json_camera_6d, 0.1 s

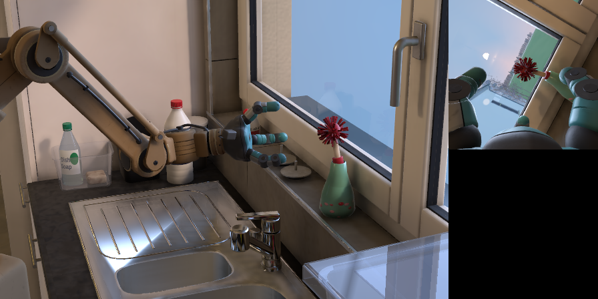R 117 -34 1680, 98 -12 -16, 17 90 39, 111, tips 0 -66 120, 57 33 120, -57 33 120. Camera 907, -3 -94 -35
{"arm": {"position": [0.117, -0.034, 1.680], "rotation": [-0.097, 0.413, -0.906, 0.173, 0.903, 0.393], "gripper": 0.111, "thumb": [0.000, -0.066, 0.120], "index": [0.057, 0.033, 0.120], "middle": [-0.057, 0.033, 0.120]}}

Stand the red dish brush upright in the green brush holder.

{"done": true}
